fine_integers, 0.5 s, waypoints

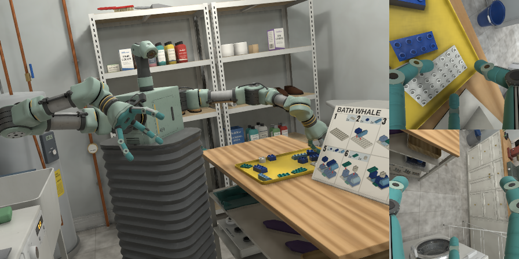R 338 -432 307, 78 1 -62, 29 -90 34, 142, tips 0 -82 147, 71 41 147, -71 41 147. L 709 289 65, 36 36 -86, 61 60 51, 70, tips 0 43 147, 38 -22 146, -37 -22 146. Base. Camera 943 -1197 501, -50 85 -19, 87 48 -13
33796,-43151,30651,26005,6176,12546,14210,0,-8181,14669,7069,4080,14675,-7070,4080,14674,70851,28864,6451,10949,26266,7238,7029,0,4297,14653,3752,-2155,14619,-3746,-2152,14636,0,0,0

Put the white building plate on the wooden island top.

33848,-43190,30615,25996,6176,12556,14210,0,-8180,14669,7068,4079,14675,-7068,4079,14675,71143,29234,3380,11058,26242,7227,7050,0,4319,14656,3768,-2151,14611,-3779,-2122,14610,-5,11,-1
